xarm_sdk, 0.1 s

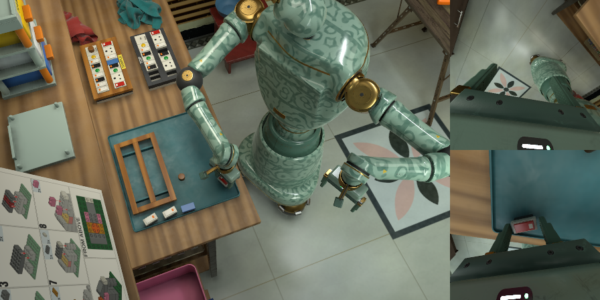R 486 24 798, 1 -1 -100, -3 -100 1, 57. L 329 379 987, 0 0 -100, 0 -100 0, 110. Base. Camera 929 444 2214, -34 -32 -89, -70 72 1
right.set_servo_cartesian([486.1, 23.5, 797.9, 179.2, -0.9, -1.8])
right.set_gripper_position(438)
left.set_servo_cartesian([329.2, 378.8, 986.9, 180.0, 0.2, 0.0])
left.set_gripper_position(850)
base.move(0.0, 0.0, 0.0)

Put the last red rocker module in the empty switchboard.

right.set_servo_cartesian([486.2, 23.7, 798.3, 179.2, -0.9, -1.8])
right.set_gripper_position(284)
left.set_servo_cartesian([329.2, 379.0, 986.7, 180.0, 0.2, 0.0])
base.move(0.0, -0.1, 0.0)
